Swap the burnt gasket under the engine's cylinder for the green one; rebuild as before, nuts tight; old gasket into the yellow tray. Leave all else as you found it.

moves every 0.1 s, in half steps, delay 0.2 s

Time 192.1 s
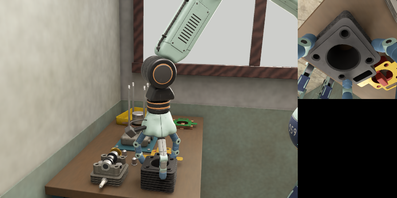C515 R507588418502600502486498599086t500442646i539526646m458524647e558458430

R500506500501500499500t500519499i478485494m523487494
Rt500499500i500500501m501500500
Rt500498500i502501500m499501500
Rt500496500i503501500m497502500
Rt500491500i513506500m489506500
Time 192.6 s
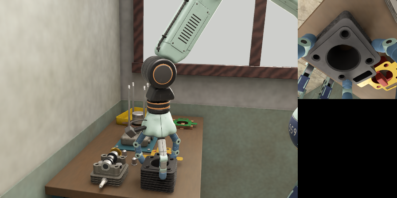C515 R506588418502600502486498599089t500441646i540527647m456525647e558458430

Rt500490500i517507500m487508500
Rt500497501i512505500
Rt500503501m496503500
Ri500499500m501500500
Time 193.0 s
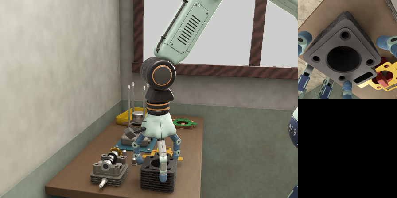C515 R507589418502600503485498599113t500431646i553532647m446531647e558459430

Ri500499500m501499500
R500498500m501499500
R500492500
R500482500
R500470500
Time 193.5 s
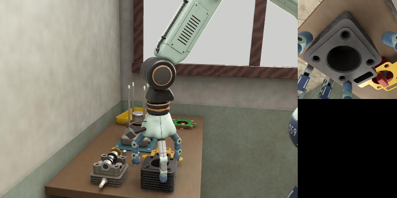C515 R507589418503600503486498599113t500436647i556532647m444532647e558458430

R500474500
R500488500
hold
R500500500
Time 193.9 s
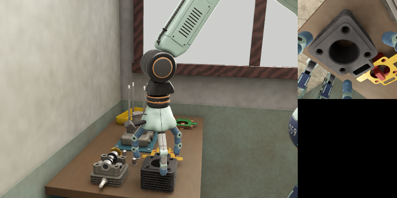C515 R507584418502600503486498599113t500436647i556532647m444532647e560455430

hold
R503488503t500511500i490494500m510494500
R504466510500502503500
R510456529498502513500t500510500i490494500m510494500
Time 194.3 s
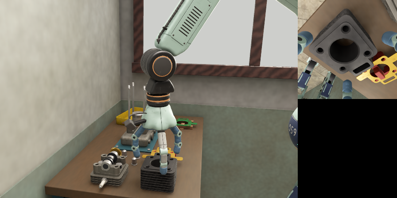C515 R507583419503600503486498599109t500438647i554531647m446531647e560454430

R521460551496496525500t500505500i490494500m510494500
R530474570494492538500t500504500i490494500m510494500
R535488584495492545500t500504500i490494500m510494500
R535500578496492544500t500506500i490494500m511494500
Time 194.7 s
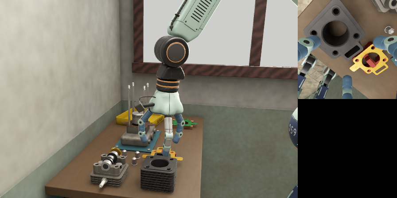C515 R510575429484599499484498599082t500448647i541524647m459524647e569441437

R530504570501494540500t500511500i489494500m511494500
R523506565504496534500t500512500i489494500m511494500
R524508575506498537500t500512500i489494500m511494500
R532512584507498544500t500513500i489494500m511494500
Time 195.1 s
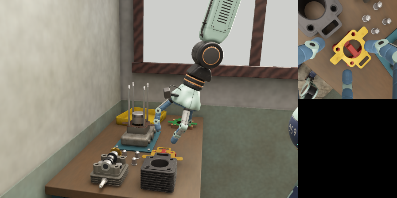C515 R516575446455589498481492598056t500459647i529517647m471517647e572436447

R528514591511500549500t500513500i495497500m505497500
R518516592516504550500t500513500i495497500m505497500
R501520585520506549500t500508497i489493495m511493495
R490526579521506551500t500505500i498499500m502499500
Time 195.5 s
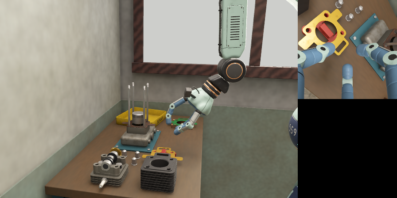C515 R521577465428569505486478597033t500474647i520512647m480512647e565447461

R479528567521504548500t500509496i489494495m511494495
R473528559523504547500t500501501i504502502m496502502
R470526548523504547500
R471524537522502545500
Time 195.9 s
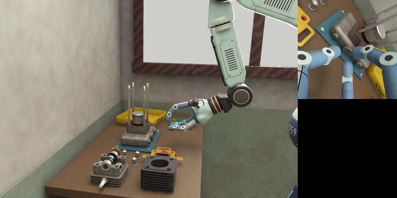C515 R518582482409537517500459591014t500483645i512507644m488507644e555474475

R479518524518502535500i503502501m497502501
R491510511
R497502500501500504500
R499500499
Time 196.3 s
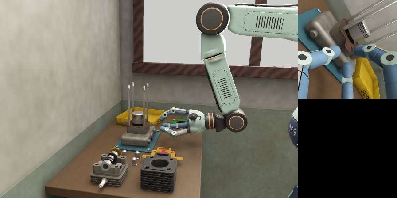C515 R513585487403513521512450586025t500479646i518510647m482510647e552493479

hold
hold
R488504505500498503500
R477508510501498504500
R471508510501498504500
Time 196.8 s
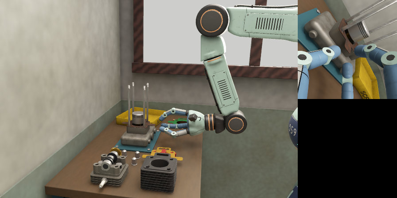C515 R513585487403512521512450586026t500479646i518510647m482510647e552494480

R470506508501498504500
R471504507501498504500
R476502506500498503500
R487500504500498503500
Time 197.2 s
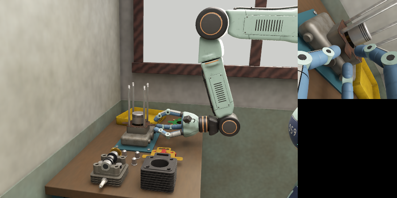C515 R506586489402508519513450586026t500479646i518510647m482510647e552496480

hold
R500500500
hold
Rt500505500i496497500m504497500
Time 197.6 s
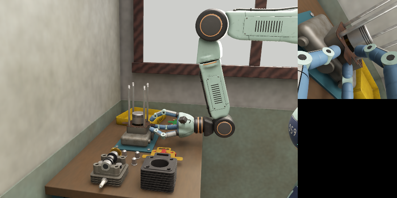C515 R504586490402506518513450586026t500479646i518510647m482510647e552497480

hold
Rt500505500i495497500m504497500
Rt500505500i495498500m505498500
Rt500505500i495498500m505498500
Rt500505500i495497500m505498500
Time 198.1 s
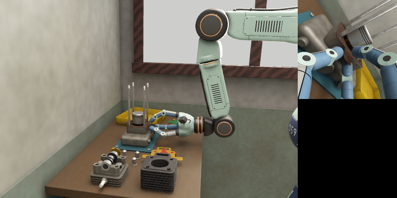C515 R504586490402506518513450586015t500485647i513508647m486508647e552497480

Rt500505500i495497500m505497500
Rt500505500i495497500m505497500
Rt500505500i497498500m505497500
Rt500501499i497498498m502499498
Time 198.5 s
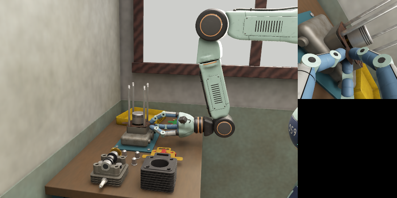C515 R504586490402506518513450586004t500491647i509505648m491505647e552497480

Rt500506496i491495494m508496495
Rt500510494i484491490m513493491
Rt500513492i482490488m516491489
R497498500t500512493m515492490
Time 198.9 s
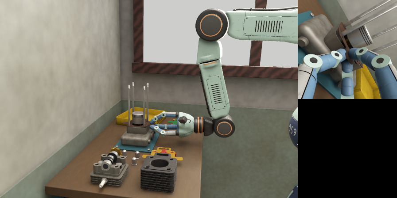C515 R504586490402506518513450586000t500492646i508504647m493504646e552497480

R497498500501500504500
R497496500502500509500
R497492500502500511500
R499488501502500514500
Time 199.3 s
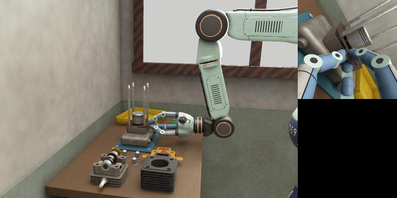C515 R504586490402503518514450585000t500493646i507504647m494503646e552498480

R499486501502500517500m515493491
R500480500502500511500
R500474500m515492490
R500470500i484490489
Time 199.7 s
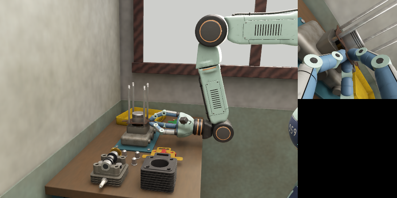C515 R503582490402493518519450585000t500493646i507504647m494503646e552501480

R500468500
R500464500
R500460500
R499454499
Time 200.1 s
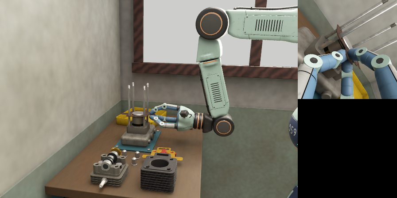C515 R504575490402493518519450584000t500493646i508504647m494503646e552493480

R499452499
R500450500
R500446500
R500444500
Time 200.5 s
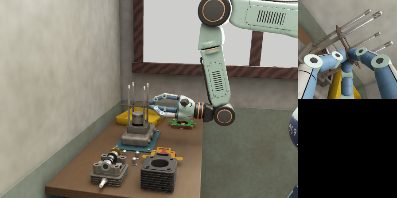C515 R503565490402493518519450585000t500493646i508504647m494503646e554483479

R500446500
R500448500
R500450500
R500456500
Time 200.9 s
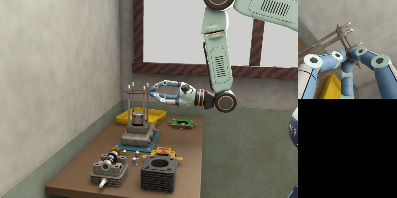C515 R504552490402493518519450585000t500493646i508504647m494503646e557470478

R500460500
R500462500
R500468500
R500482500
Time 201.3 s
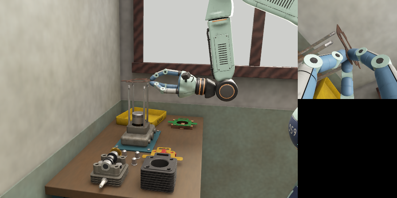C515 R504543490402493518519450585000t500493646i508504647m494503646e561461476

hold
hold
hold
R495500521
R492502545
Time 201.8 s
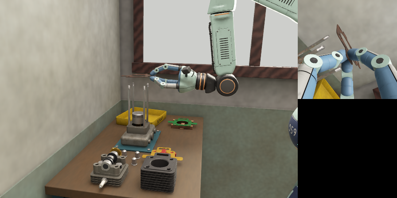C515 R504541490402493518519450585000t500493646i508504647m494503646e562458476

R491504565
R489504577
R485504591499502496500
R485506597496504490500
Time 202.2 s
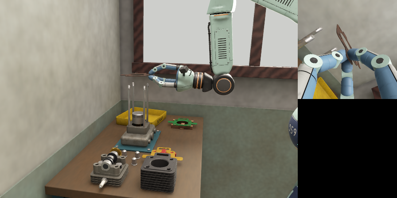C515 R502541501402493518519450584000t500493646i508504647m494503646e565459485

R485510597495504483500
R485518597494506476500
R486532593493508474500
R488546583493510474500
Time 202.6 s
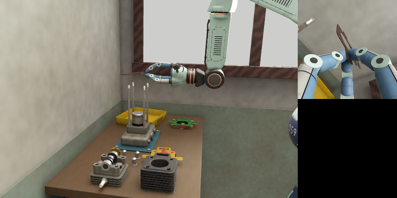C515 R498543522402502520517451585000t500493646i508504647m494503646e572457494

R489566572493510471500
R491578553493508471500
R494590535492508473500
R496594520493510474500
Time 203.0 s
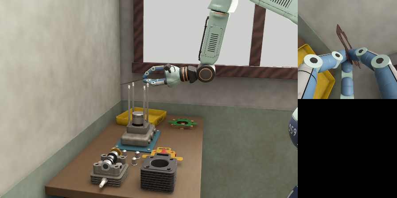C515 R496556540406523526512452587000t500493646i508504647m494503646e574461500

R497590508494508476500
R499584501494506476500
R500570500495506480500
R501554499495506483500
